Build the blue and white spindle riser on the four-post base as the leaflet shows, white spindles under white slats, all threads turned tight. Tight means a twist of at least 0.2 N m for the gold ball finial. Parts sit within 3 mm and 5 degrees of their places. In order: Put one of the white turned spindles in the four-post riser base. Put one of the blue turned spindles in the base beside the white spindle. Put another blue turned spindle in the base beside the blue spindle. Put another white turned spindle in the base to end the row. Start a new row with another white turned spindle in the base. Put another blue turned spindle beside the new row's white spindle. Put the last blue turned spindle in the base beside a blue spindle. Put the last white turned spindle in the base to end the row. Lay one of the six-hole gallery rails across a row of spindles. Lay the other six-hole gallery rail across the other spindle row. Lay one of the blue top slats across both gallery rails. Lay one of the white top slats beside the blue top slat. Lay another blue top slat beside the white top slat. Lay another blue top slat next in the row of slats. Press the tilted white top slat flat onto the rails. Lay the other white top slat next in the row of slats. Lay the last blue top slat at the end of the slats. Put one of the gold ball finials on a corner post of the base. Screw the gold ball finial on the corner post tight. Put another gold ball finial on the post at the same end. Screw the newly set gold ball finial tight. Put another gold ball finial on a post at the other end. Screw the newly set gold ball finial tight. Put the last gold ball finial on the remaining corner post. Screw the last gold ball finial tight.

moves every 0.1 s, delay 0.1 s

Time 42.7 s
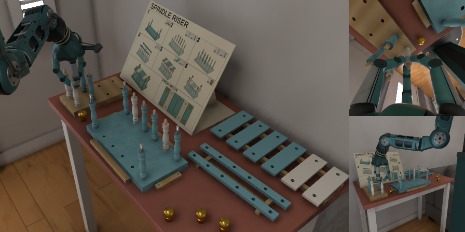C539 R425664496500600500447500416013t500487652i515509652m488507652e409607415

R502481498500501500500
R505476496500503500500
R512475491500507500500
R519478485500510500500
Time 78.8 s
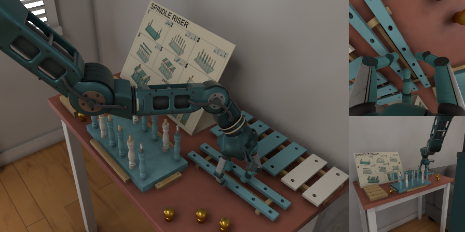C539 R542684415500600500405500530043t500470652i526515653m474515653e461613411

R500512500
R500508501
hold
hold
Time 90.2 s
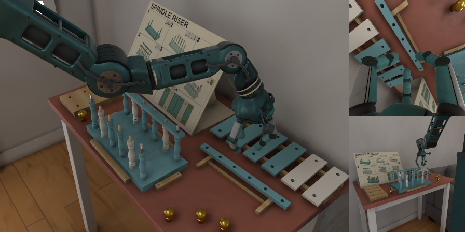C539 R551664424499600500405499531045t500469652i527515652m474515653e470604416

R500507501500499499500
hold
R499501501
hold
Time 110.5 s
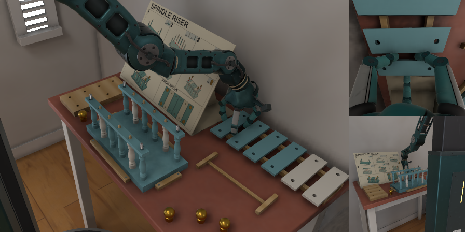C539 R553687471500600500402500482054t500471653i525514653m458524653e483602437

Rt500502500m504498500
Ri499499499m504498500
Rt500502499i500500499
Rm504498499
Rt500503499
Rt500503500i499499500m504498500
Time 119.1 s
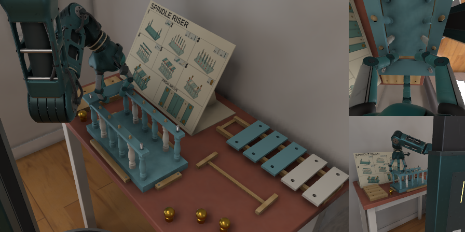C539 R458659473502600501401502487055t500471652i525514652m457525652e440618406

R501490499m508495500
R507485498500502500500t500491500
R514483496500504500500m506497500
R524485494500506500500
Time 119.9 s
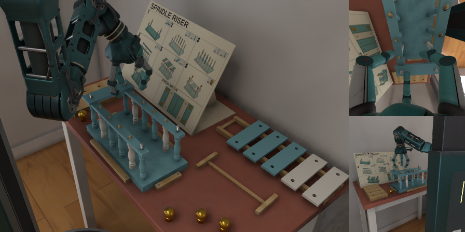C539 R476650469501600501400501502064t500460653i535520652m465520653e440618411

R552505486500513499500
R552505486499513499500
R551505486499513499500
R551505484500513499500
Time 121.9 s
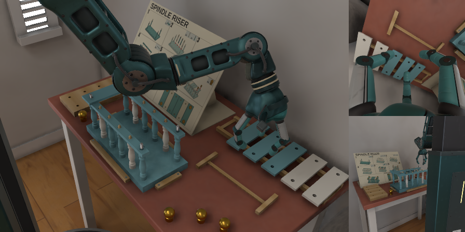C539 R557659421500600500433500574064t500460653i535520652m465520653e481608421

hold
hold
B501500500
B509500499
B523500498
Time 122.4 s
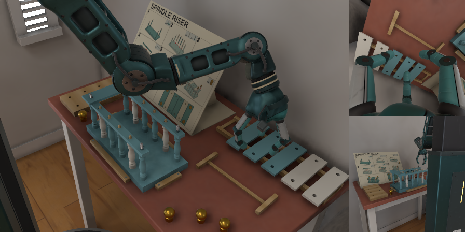C539 R557659422500600500433500574064t500460653i535520652m465520653e482608421

R502502501 B538500496
B549500494
B554499493
B552499493
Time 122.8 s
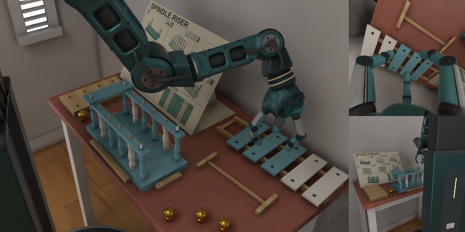C539 R570658425501600500434501575064t500460653i535520652m465520653e494608425

B543500496
B529500499
B513500499
hold
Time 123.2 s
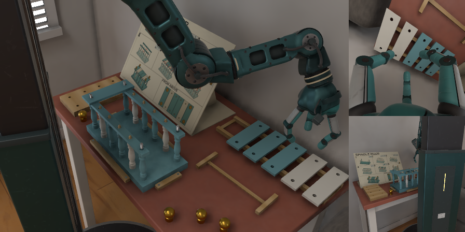C539 R590660428500600500435500576064t500460653i535520652m465520653e514608429

hold
hold
hold
hold
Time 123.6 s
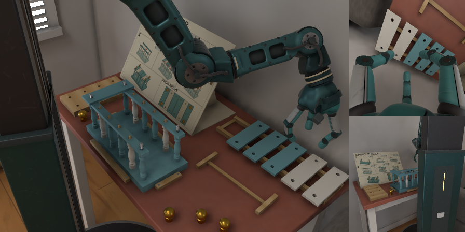C539 R589659428501600500435501576064t500460653i535520652m465520653e513608429

R501504500 B500500500
R499508500
R499515500
R501521500
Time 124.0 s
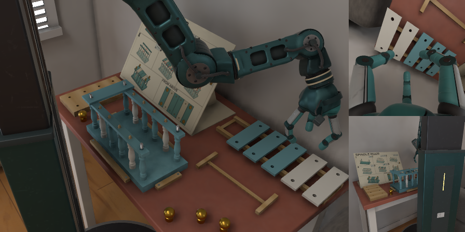C539 R589661428500600500435500576064t500460653i535520652m465520653e513608429

R502528500
R502533500
R501531501500500500500
R501525501
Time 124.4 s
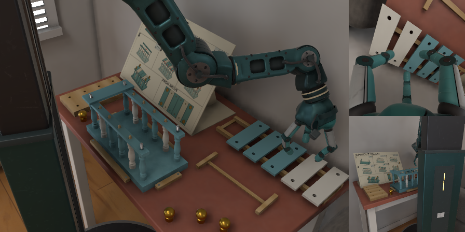C539 R590674428500600500435500576064t500460653i535520652m465520653e515607429

R501517500
R500510500
R500505500
hold
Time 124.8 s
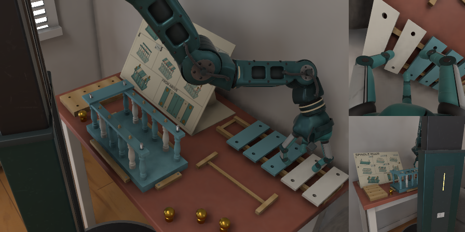C539 R590681428500600500435500576064t500460653i535520652m465520653e516606430

hold
hold
Rt500494500i498499500m502499500
Ri498499500
Ri498499501m502499500
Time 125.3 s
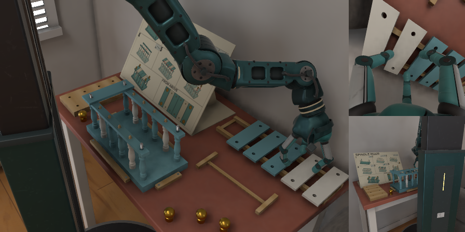C539 R590681428500600500435500576065t500455653i534520652m466520653e516606430

Rt500495500i498499501m502499500
Rt500496500m502499500
Ri497499500m502499500
Ri497498500m502499500
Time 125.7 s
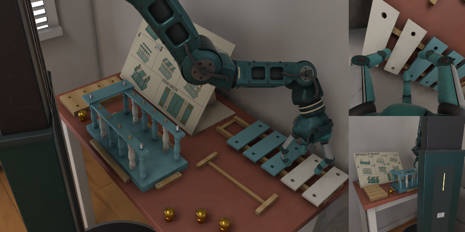C539 R590681428500600500435500576064t500450652i531518653m469518653e516606430

Rt500499500m502499500
Ri497498500m502499500
Ri497498500m502499500
Ri497498500m502499500
Ri497498500m502499500
Rm502499500
R499503499m503499500
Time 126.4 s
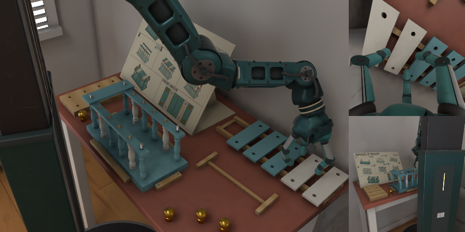C539 R590681428500600500435500576059t500450652i526515653m472516653e516606430

R499506499
R499510499m502499500
R500513499
R499512500
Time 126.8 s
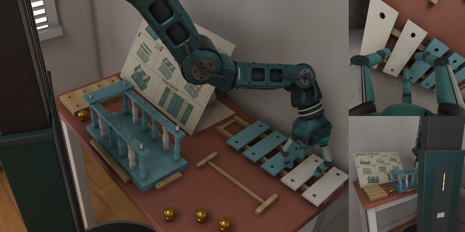C539 R590684428500600500435500576056t500450652i526515653m474515653e517605430

R500508500
R500503500501500500500
R500501500
hold
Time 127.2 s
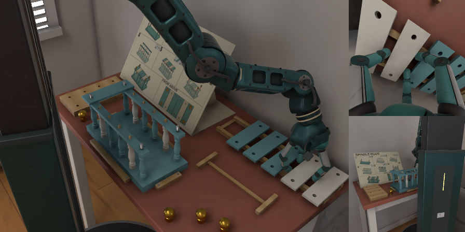C539 R590687428500600500435500576056t500450652i525515653m474515652e518605430

hold
Rt500505500i498499500m502499500
hold
Rt500505500
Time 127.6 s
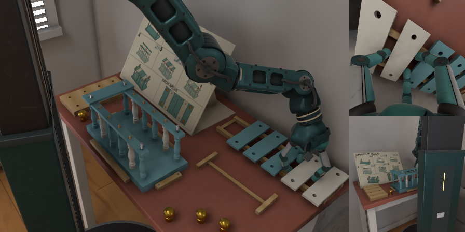C539 R590687428500600501435499576053t500453653i525514653m475514653e518605430

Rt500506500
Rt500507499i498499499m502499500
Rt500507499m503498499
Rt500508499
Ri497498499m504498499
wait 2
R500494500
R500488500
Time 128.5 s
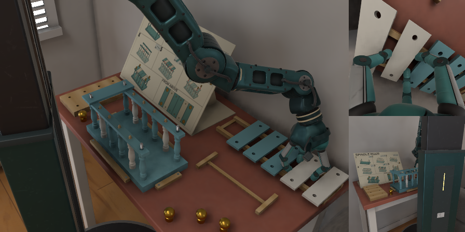C539 R590686428500600501435499576051t500455653i525514653m476514653e518605430

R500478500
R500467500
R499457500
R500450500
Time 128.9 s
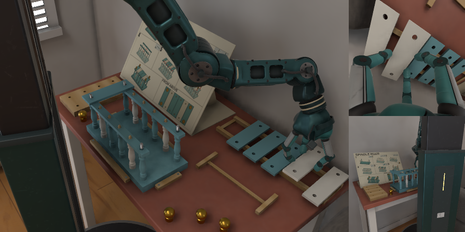C539 R590673428500600500435500576046t500459652i523513652m478513652e514608429

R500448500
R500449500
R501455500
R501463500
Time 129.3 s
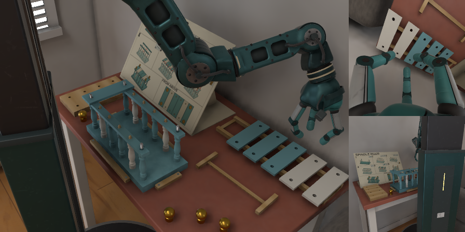C539 R590651428500600501435500576042t500462652i522513652m479512652e514607429

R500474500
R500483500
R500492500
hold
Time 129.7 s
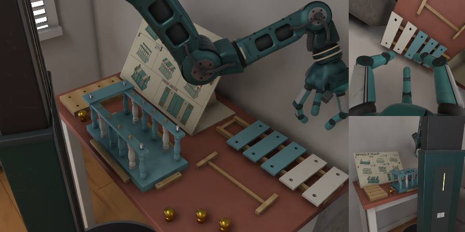C539 R590643428500600501435500576042t500462652i522513652m479512652e516606429

hold
R500505500t500503501i509505501m490506501
R500510500t500498501i513508501m486508501
R500519500i512507500
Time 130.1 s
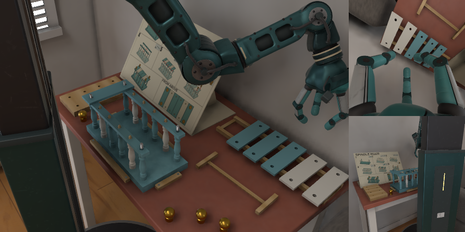C539 R590645428500600501435499576051t500463653i528516653m472516653e516606429

R500528500500501500500
R500537500
R500542501500501500500
R500545501
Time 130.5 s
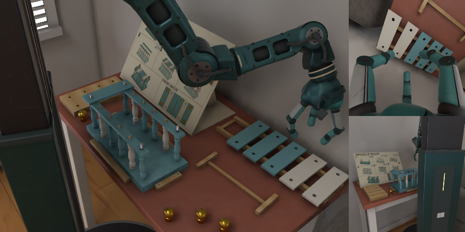C539 R590658428499600500436499576064t500460653i535520652m465520653e514607429

R500544501500501499500
R499539500
R499532500499501499500
R500522501
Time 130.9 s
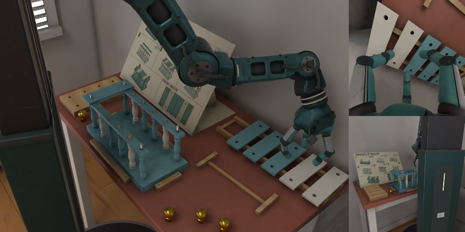C539 R589678428499600500437500577064t500460653i535520652m465520653e515607429

R501513501
hold
hold
R499500500
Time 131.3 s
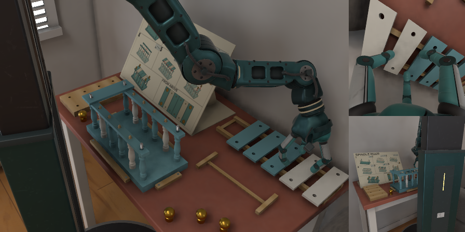C539 R590681429500600500437500578064t500460653i535520652m465520653e516606430

hold
R500500500t500495500i498499501m503498500
hold
Rt500495500
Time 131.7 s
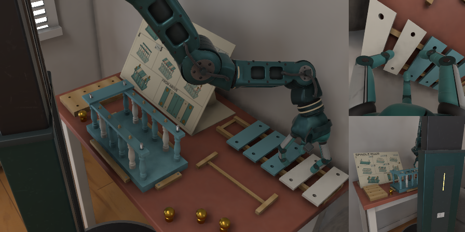C539 R590681429500600500437500578064t500456653i534520653m467519653e516606430

Rt500495500i497498500m503498500
Rt500495500i497498500m503498500
Ri497498500m503498500
Ri497498500m503498500
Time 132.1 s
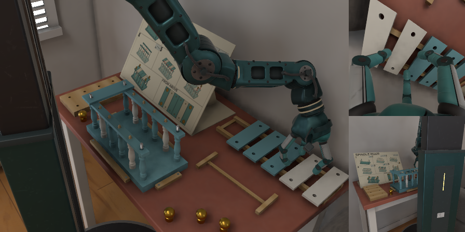C539 R590681429500600500437500578062t500451653i531518653m471517653e516606430

Rt500499500i497498500m503498500
Ri497498500m503498500
Ri497498500
Ri497498500
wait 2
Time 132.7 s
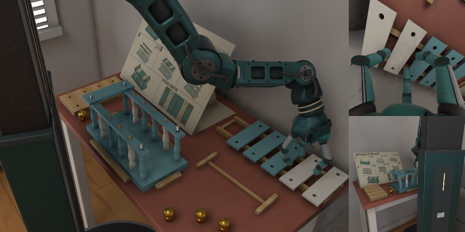C539 R590681429500600500437500578056t500450653i526515653m474515653e516606430

R500503500501501500500
R499506499
R499510499
R499513499
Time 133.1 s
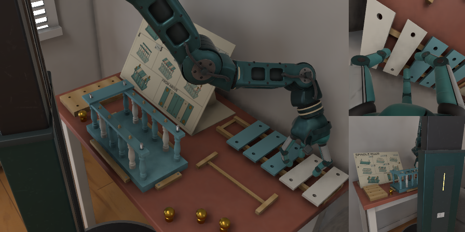C539 R589683428500600501438499578056t500450653i525515653m474515653e517606430

R500511500
R500508500
hold
Ri500500499
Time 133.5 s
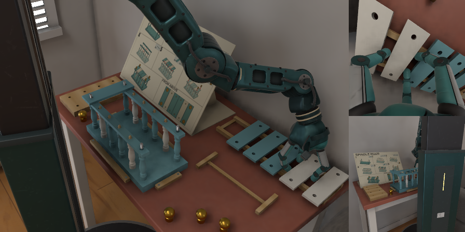C539 R589687428500600501438499578056t500450653i525515653m474515653e518605430

hold
hold
Rt500506500i499499500m502499500
hold
Rt500506500
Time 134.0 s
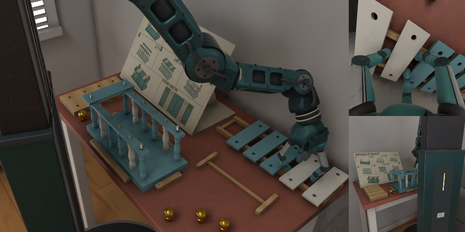C539 R589687428500600500438500578053t500453653i525514652m475515653e518605430

Rt500507499i498499500m503499499
Rt500507499m503498499
Rt500507499m504498499
Rt500508499
hold
Ri497498500
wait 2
R500495500
R500488500
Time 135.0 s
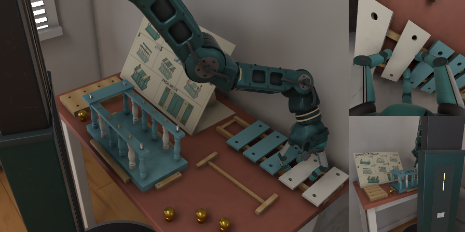C539 R589686428500600500438500578052t500455653i525514653m475514653e518605430

R500477500
R500467500
R500458500
R500452500
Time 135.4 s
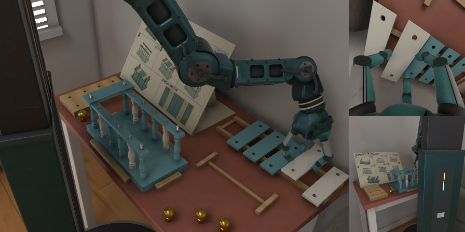C539 R589673428500600500438500578052t500455653i524514654m475514653e514607429

R500455500
R500462500
R501473500
R500484500
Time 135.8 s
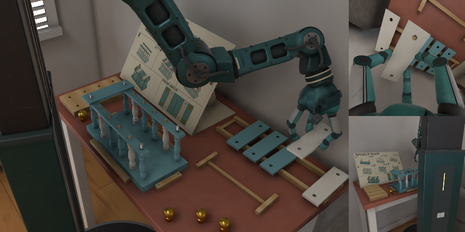C539 R589656428500600501438500578052t500455653i524514654m475514653e514607429

R500493500
hold
hold
hold
B498500500
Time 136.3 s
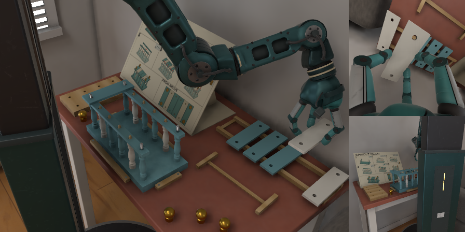C539 R589655428500600500438500578052t500455653i524514654m475514653e514607429

B492500500
B483500499
B474500499
B465500499
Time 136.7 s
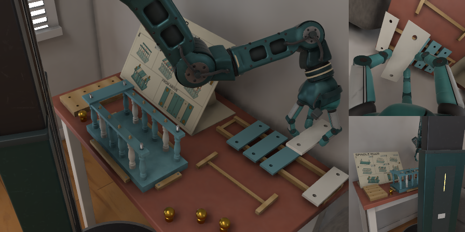C539 R585655427499600500438499578052t500455653i524514654m475514653e508607427

B457500499
B450500499
B445500499
R499499500 B439500498
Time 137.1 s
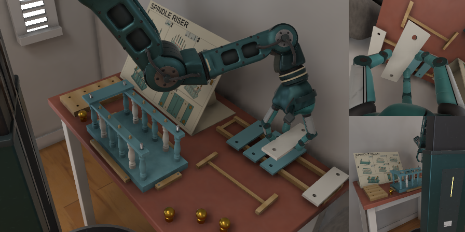C539 R569655422500600500438500578052t500455653i524514654m475514653e494607423

B435500498
B432500498
B430500498
B430500498
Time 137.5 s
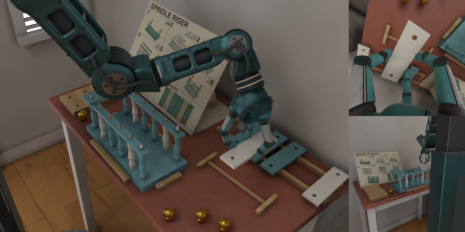C539 R539655413500600500438500579052t500455653i524514654m475514653e460607414

B431500498
B432500498
B435500498
B440500498
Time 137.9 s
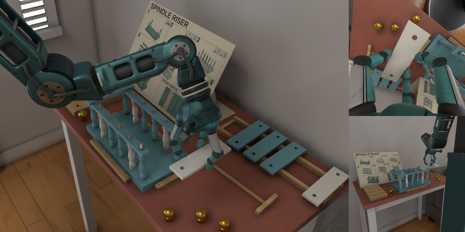C539 R510655405500600500439500579052t500455653i524514654m475514653e432607406

B445500499
B451500499
B458500499
B466500499
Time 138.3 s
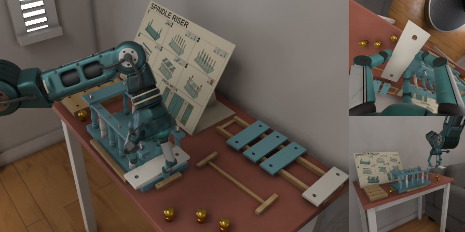C539 R487654398500600501439500579052t500455653i524514654m475514653e411607400

B474500499
B483500499
hold
hold
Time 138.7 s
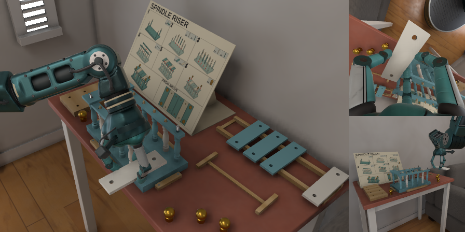C539 R478654395500600501439500579052t500455653i524514654m475514653e403607398

hold
hold
hold
hold
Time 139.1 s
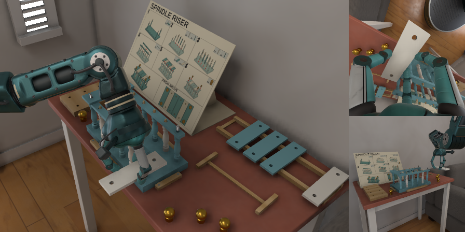C539 R479655396500600500439499579052t500455653i524514654m475514653e404607398

R499496501
R499493505
R498491512501500501500
R495491521
